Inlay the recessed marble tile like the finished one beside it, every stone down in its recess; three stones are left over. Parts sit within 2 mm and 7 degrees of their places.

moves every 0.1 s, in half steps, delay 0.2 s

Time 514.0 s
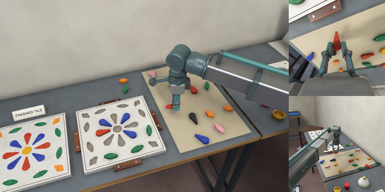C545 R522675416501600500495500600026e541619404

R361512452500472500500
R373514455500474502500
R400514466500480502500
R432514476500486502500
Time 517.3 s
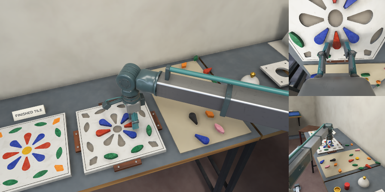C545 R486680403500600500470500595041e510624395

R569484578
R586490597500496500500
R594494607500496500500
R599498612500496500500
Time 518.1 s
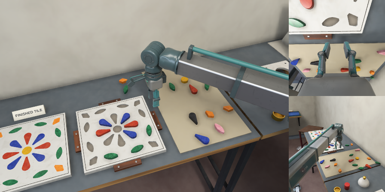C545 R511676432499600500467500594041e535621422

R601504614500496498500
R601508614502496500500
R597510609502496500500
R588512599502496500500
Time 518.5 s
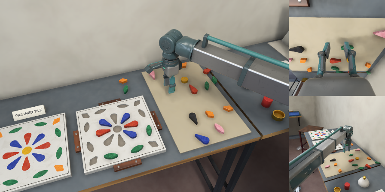C545 R530677454500600499465500594041e550621439

R569512580
R547512553500498500500
R526508529
hold
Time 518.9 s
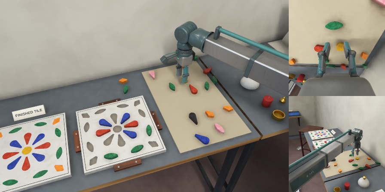C545 R542679468500600500463500593041e561623451

R502502504
hold
hold
R500514500500500500504
R500526500
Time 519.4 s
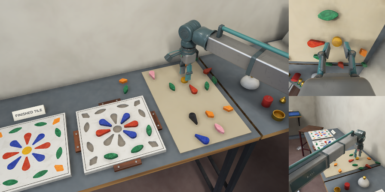C545 R544679470500600500462500593041e562623453

R500532500
R500526500
R500516500
hold
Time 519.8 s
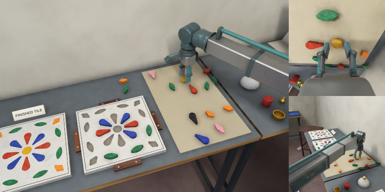C545 R544683470500600500462500593045e562627453

hold
hold
R500500500500500500479
hold
hold
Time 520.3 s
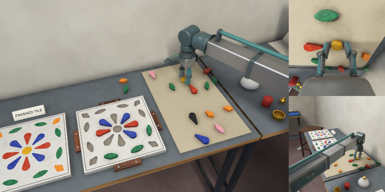C545 R544685470500600500462500593045e562628453

hold
hold
hold
R500498500
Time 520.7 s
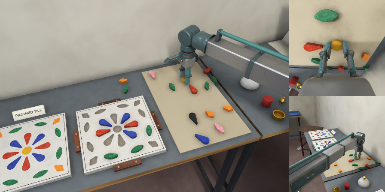C545 R544685470500600500462500593033e562628453

R500484500
R498468498
R494456494
R485456485
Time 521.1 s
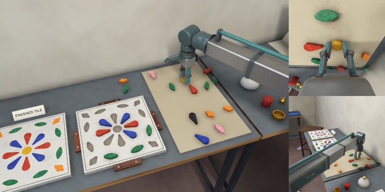C545 R544684470500600500462500593033e562626453

R464464464
R438472440
R413482417
R398490402
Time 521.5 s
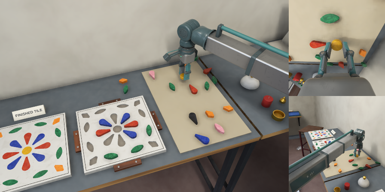C545 R541677467499600500463500593033e558620448

R390496396
R387498392
R387500392
R389500392
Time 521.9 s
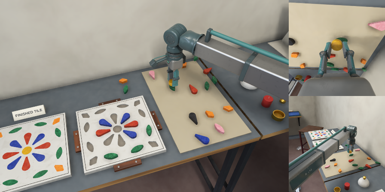C545 R524675450500600500463500593033e541619433

R389500392
R389500392
R387502392
R387502392
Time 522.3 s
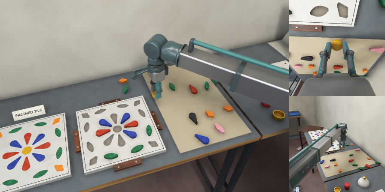C545 R505675432500600500463500593033e524619418

R387506392
R390510394
R398514402500500500500
R411514415
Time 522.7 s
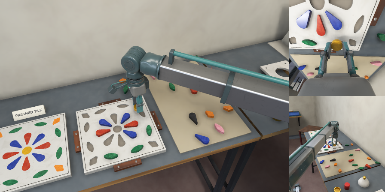C545 R485675413500600500463500593033e506620402

R436514438
R460512462
R483508481
R494504494
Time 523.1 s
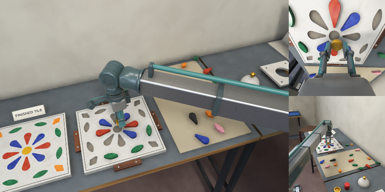C545 R471678399500600500463500593033e494622391

hold
hold
hold
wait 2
R502500502
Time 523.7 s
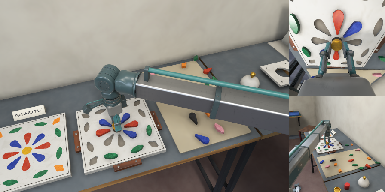C545 R470679398500600500462500593033e494623391

hold
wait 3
R500508500
R498518498
R498524498
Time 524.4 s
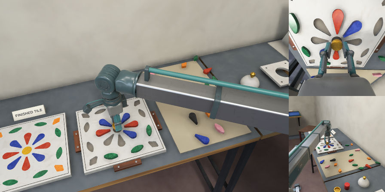C545 R470679398500600500462500593033e494623391

R498522498
R500516500
R500512500
hold
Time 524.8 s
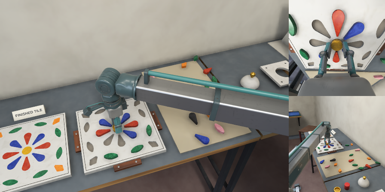C545 R470683398500600500462500593033e494626391

hold
hold
R500500500500500500510
R500500500500500500507
hold
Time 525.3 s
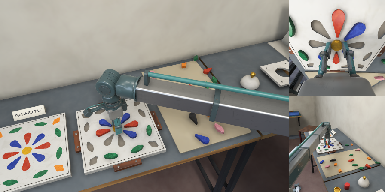C545 R470684398500600500462500593033e494627391

hold
R500498500
R500488500
R502476502
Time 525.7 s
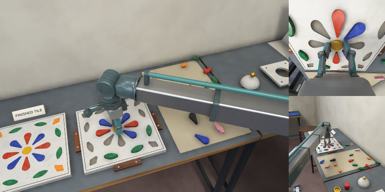C545 R470684398500600500462500593040e494627391

R506468506
R517468513500498500500
R538474532500496502500
R563480552500494502500
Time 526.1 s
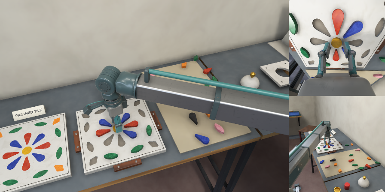C545 R471679399500600500462500593040e495623391

R588488573500492504500
R603492586500490504500
R612498592500490506500
R614498595500490504500
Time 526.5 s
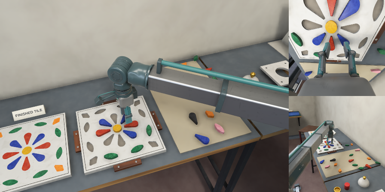C545 R486676412497600500458499591040e508621401

R614500595500490504500
R614500595500488504500
R614500593500488504500
R614500593500490504500
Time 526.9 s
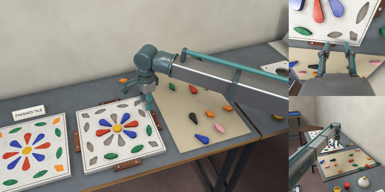C545 R505676428494600499452498588040e528621415

R614500593500490504500
R614502595500490504500
R616500593500490504500
R616500593500490504500
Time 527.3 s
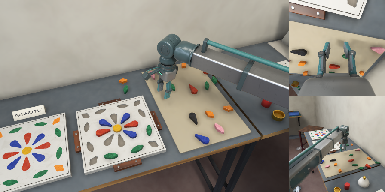C545 R522676442492600499447497585040e547621429

R614500593500488504500
R614500595500488504500
R614502595500490504500
R614502593500490504500
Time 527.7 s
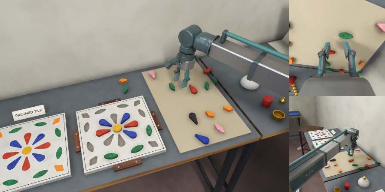C545 R542676459489599498442495581040e566621443

R614504593500490504500
R614504591500490504500
R605506586500490504500
R591506575500492504500
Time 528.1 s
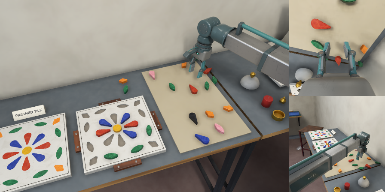C545 R561677475487599497437494577040e584622457

R565508554500494502500
R540506534500496500500
R519504515
hold
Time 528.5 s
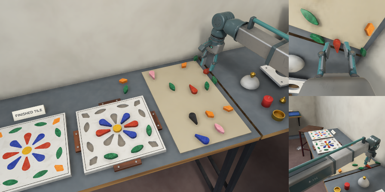C545 R574678486485599496434493575040e596623467

hold
hold
hold
R498516500
R494532500500502502500
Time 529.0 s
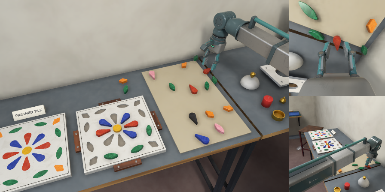C545 R575678486485599496434493574040e597623467

R494540498
R494536498
R496522498
R498510500
